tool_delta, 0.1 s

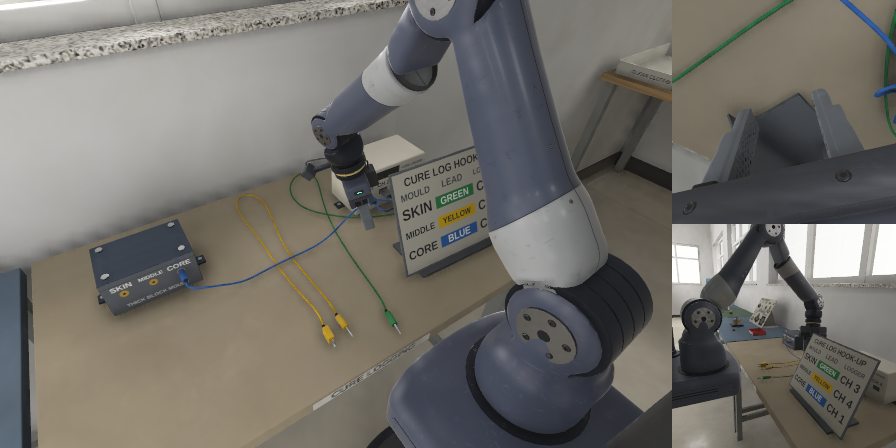R 61 535 634, 28 96 1, -16 4 99, 46. Base. Camera 645, 0 66 75, 100 1 0

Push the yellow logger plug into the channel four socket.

R520468499490502468500 B500500500
